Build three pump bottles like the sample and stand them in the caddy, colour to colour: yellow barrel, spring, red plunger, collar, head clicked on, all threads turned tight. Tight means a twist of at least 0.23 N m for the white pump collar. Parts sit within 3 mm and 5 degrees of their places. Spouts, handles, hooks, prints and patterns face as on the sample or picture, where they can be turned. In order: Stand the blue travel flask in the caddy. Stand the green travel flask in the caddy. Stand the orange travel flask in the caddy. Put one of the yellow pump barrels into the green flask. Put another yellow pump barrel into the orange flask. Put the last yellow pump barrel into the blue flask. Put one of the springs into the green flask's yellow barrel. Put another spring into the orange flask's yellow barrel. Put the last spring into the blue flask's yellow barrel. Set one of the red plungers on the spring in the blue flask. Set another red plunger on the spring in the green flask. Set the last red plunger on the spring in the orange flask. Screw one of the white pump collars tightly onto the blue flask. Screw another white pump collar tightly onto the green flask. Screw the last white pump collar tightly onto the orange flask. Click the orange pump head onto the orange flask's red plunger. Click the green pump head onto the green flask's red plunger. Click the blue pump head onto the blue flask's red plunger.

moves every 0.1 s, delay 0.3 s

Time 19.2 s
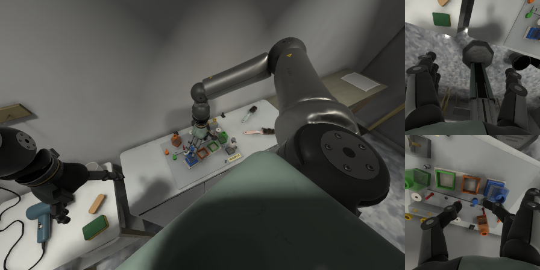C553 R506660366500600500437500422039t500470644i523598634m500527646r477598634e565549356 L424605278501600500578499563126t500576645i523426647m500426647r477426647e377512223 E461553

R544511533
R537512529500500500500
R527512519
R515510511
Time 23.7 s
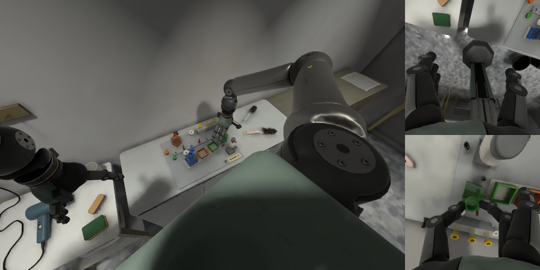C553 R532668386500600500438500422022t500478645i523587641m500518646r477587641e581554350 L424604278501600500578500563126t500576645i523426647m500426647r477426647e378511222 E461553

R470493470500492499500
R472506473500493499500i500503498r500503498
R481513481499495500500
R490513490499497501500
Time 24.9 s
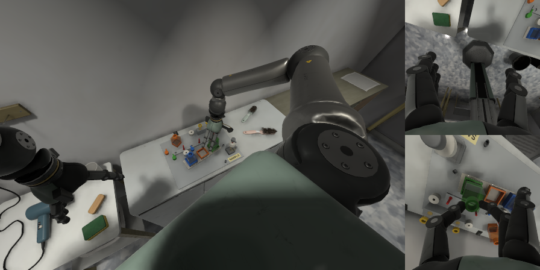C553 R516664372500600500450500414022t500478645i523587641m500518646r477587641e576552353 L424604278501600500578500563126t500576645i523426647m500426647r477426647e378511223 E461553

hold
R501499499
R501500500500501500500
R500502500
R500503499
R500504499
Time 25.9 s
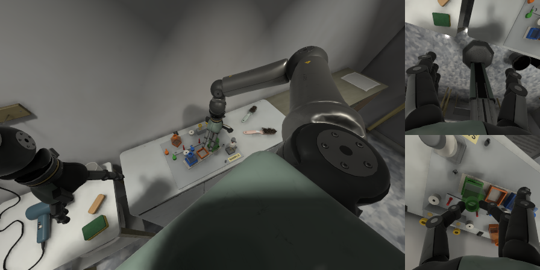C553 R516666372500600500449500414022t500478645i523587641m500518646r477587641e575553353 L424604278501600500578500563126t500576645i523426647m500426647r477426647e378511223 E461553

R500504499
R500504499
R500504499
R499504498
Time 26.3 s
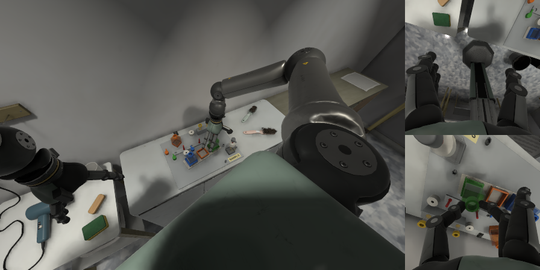C553 R516668372500600500449500414022t500478645i523587641m500518646r477587641e574554353 L424604278501600500578500563126t500576645i523426647m500426647r477426647e378511223 E461553

R499504498
R500504499
R501504499
R500503498
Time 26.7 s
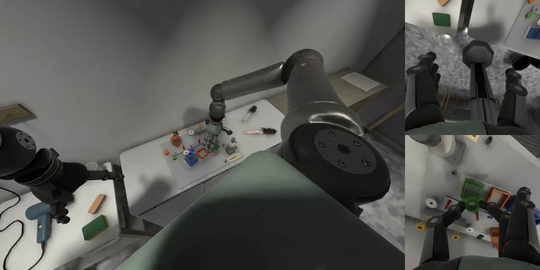C553 R516671372500600500449500414022t500478645i523587641m500518646r477587641e573555354 L424604278501600500578500563126t500576645i523426647m500426647r477426647e378511223 E461553

hold
hold
R500499499t500508498i500501499m500488496r500501499
Rt500503499m500496499
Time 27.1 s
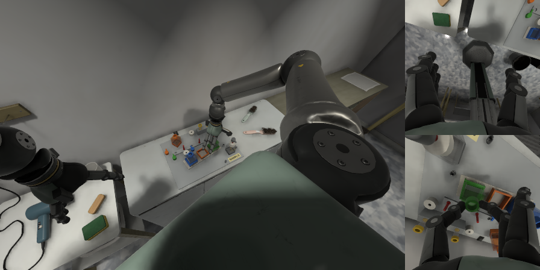C553 R516672372500600500449500414022t500478645i523587641m500518646r477587641e573556354 L424604278501600500578500563126t500576645i523426647m500426647r477426647e378511223 E461553

Rt500499500i500501500m500501500r500501500
Ri500502499r500502499
Rt500499500
Rt500499500m500501500
R500498499t500497500m500503500
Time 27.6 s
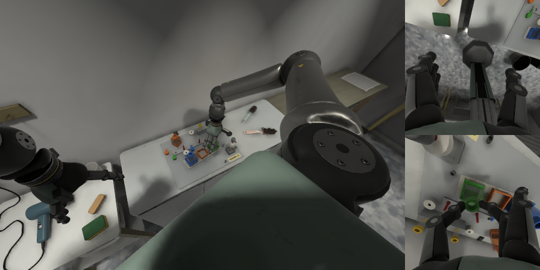C553 R516672372500600500449500414025t500477645i523586642m500520647r477585642e573556354 L424604278501600500578500563126t500576645i523426647m500426647r477426647e378511223 E461553

R500496499t500492500i500505497m500508500r500505497
R500491498t500493500i500507495r500507495
R498486498t500496500i500511491m500505500r500511491e499491501
R487484500i500509493r500509493e488492505
R473484503
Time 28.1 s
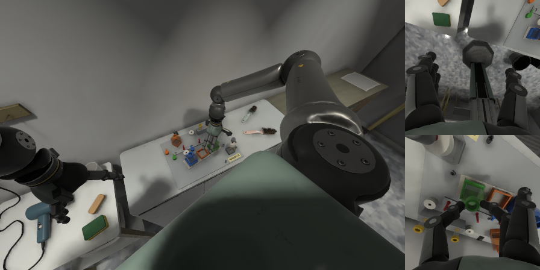C553 R516671372500600500449500414034t500473645i523589640m500524647r477589640e574555354 L424604278501600500578500563126t500576645i523426647m500426647r477426647e378511223 E461553

R457487506
R444491508
R438495508i500504497r500504497
R438498507
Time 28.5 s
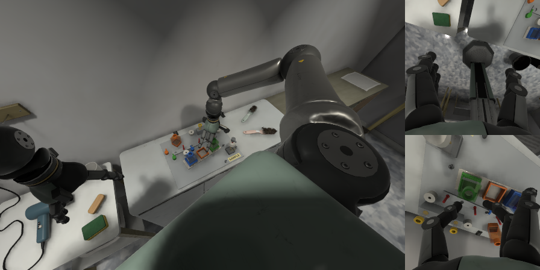C553 R508665374500600500449500414040t500470645i523595636m500528647r477595636e565552357 L423604278501600500578500563126t500576645i523426647m500426647r477426647e377511223 E461553

R438500507501500500500i500504497r500504497
R440502507i500504496r500504496e435507497
R445505507i500504496r500504496e438507492
R453506506
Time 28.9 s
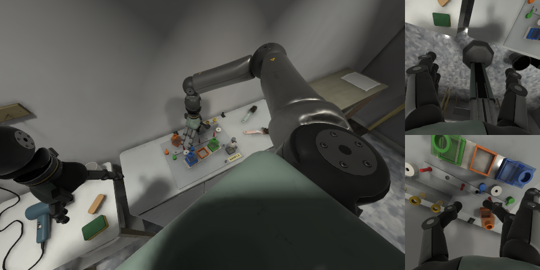C553 R482663377500600499449500414040t500470645i523598633m500528647r477598633e540554359 L424604278501600500578500563126t500576645i523426647m500426647r477426647e378511223 E461553

R469507504
R484507502
R494506501
R500504499
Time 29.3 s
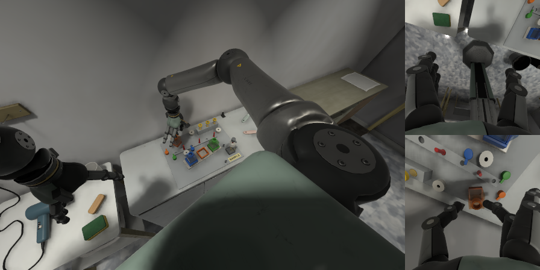C553 R459667381500600500449500414040t500470645i523598633m500528647r477598633e519558355 L424604278501600500578499563126t500576645i523426647m500426647r477426647e379511223 E461553

hold
hold
hold
hold
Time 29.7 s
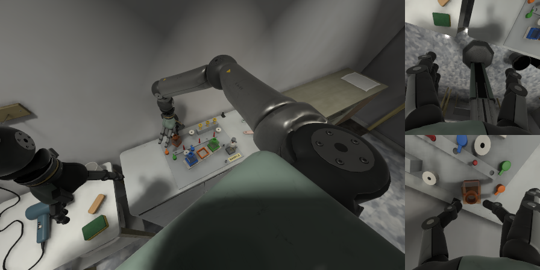C553 R457669381500600500449500414040t500470645i523598633m500528647r477598633e516559354 L424604278501600500578499563126t500576645i523426647m500426647r477426647e378511223 E461553

hold
R501499499
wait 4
R501500499
hold
R502499499
hold
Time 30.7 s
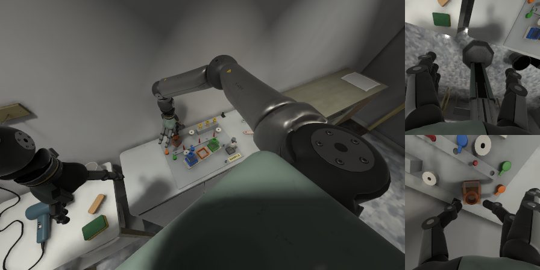C553 R457669381500600500449500414040t500470645i523598633m500528647r477598633e516559354 L424604278501600500578499563126t500576645i523426647m500426647r477426647e378511223 E461553

hold
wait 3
R501505499
R501510499
R501512499
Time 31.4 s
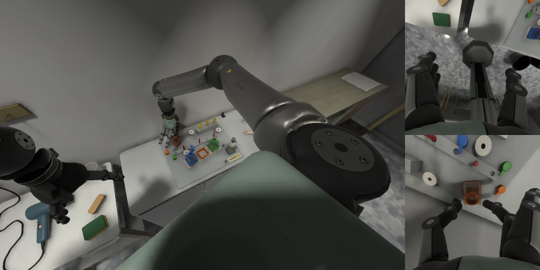C553 R457669381500600500449500414040t500470645i523598633m500528647r477598633e516559355 L424604278501600500578499563126t500576645i523426647m500426647r477426647e378511223 E461553

R500510499t500502500m500498500
R501507499t500506500m500495500
R501503499t500509500m500491500
Rt500505500m500495500
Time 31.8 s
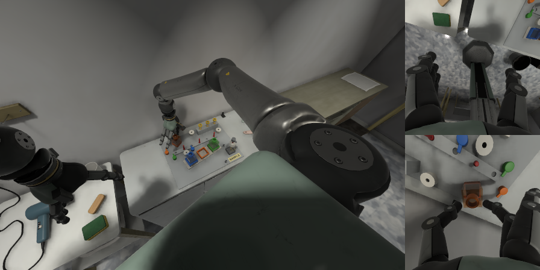C553 R457673381500600500449500414040t500470645i523598633m500528647r477598633e515563354 L424604278501600500578499563126t500576645i523426647m500426647r477426647e378511223 E461553

Rt500505500m500495500
Rt500501500m500498500
Rt500505499i500503497m500492498r500503497
Rt500509497i500500499m500486495r500500499
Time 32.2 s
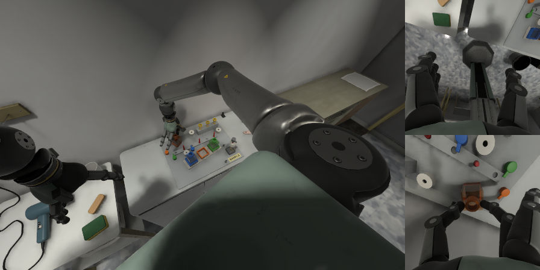C553 R457675381500600500449500414026t500477645i523598633m500521647r477598633e515563353 L424604278501600500578499563126t500576645i523426647m500426647r477426647e378511223 E461553

Rt500511496i500497503m500484494r500497503
Ri500495504r500495504
Rt500512496i500496503m500484494r500496503
Ri500496503r500496503
Ri500496502r500496502
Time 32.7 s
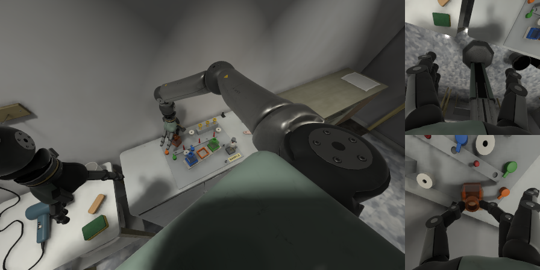C553 R457675381500600500449500414023t500478645i523595636m500519646r477595636e515563353 L424604278501600500578499563126t500576645i523426647m500426647r477426647e378511223 E461553

R501498499
R501491499
R502482498500499500500i500495503r500495503
R508469495500494500500i500493504r500493504
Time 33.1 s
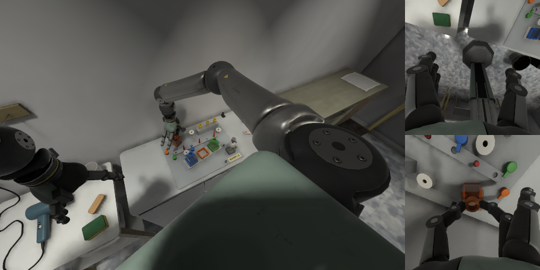C553 R457675381500600500449500414022t500479645i523589640m500519646r477589640e515563353 L424604278501600500578499563126t500576645i523426647m500426647r477426647e378511223 E461553

R516460491500488500500
R526460487500480500500
R534467483500473500500i500496502r500496502e535471507 Le500500501
R538476482500470499500
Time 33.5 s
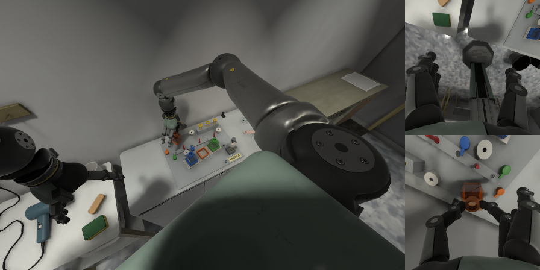C553 R462661379500600501461500408022t500479645i523583643m500519646r477583643e522555356 L424604278501600500578499563126t500576645i523426647m500426647r477426647e378511223 E461553

R538483481499469499500
R539490480499468500500
R541494479499467500500
R541501479499467500500
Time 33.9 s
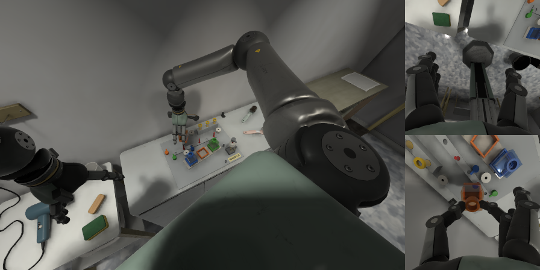C553 R475652372500600501499501400022t500479645i523580644m500519646r477580645e539544359 L424604278501600500578499563126t500576645i523426647m500426647r477426647e378511223 E461553

R538508480500468500500e535505497
R533517482500473500500e528516496
R525524486500479500500e520523497
R515523492499488499500
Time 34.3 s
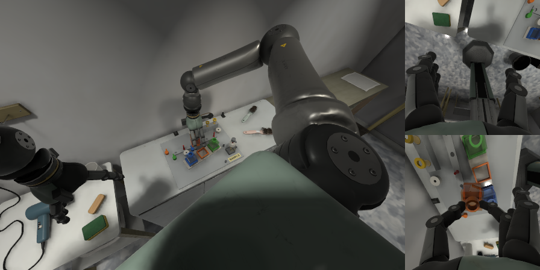C553 R493653364499600501546501411022t500479645i523580645m500519646r477580645e557544358 L424605278501600500578499563126t500576645i523426647m500426647r477426647e378511223 E461553

R506517497500495500500
R501512498
R500505498500500500500
hold
